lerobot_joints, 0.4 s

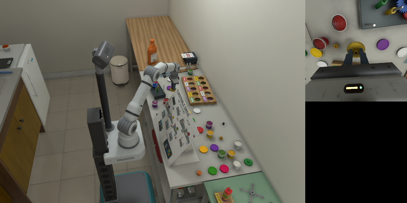R joints -45 43 74 0 62 37, 521 461 125, 1 1 -100, -14 99 1, 21. Torso joints 606. Base. Camera -1 -1125 1462, 15 72 -67, 98 -20 1
{"j1.pos": -45.1, "j2.pos": 43.5, "j3.pos": 73.8, "j4.pos": -0.2, "j5.pos": 62.0, "j6.pos": 37.4, "grip.pos": 19, "t1.pos": 606.2, "forward.pos": 0.0, "left.pos": 0.0, "turn_left.pos": 0.0}

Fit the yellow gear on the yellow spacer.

{"j1.pos": -50.8, "j2.pos": 39.3, "j3.pos": 69.6, "j4.pos": 0.0, "j5.pos": 70.5, "j6.pos": 45.7, "grip.pos": 15, "t1.pos": 606.1, "forward.pos": 0.0, "left.pos": 0.0, "turn_left.pos": 0.0}
